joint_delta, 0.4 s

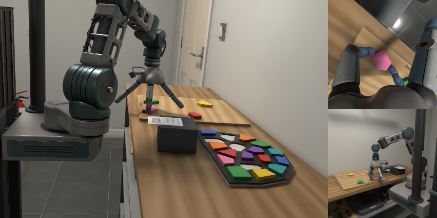R joints 60 -118 18 103 0 59 -24, 347 173 33, 0 0 -100, 15 99 0, 62, tips 0 -40 158, 124 0 139, 0 41 158, -124 0 138. Torso joints 519. Base. Camera 187 -1038 359, 17 95 -26, 98 -15 9

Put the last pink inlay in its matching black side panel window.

R500500500500500500500479t500507499i495500503m500492498r505500504 B500500500
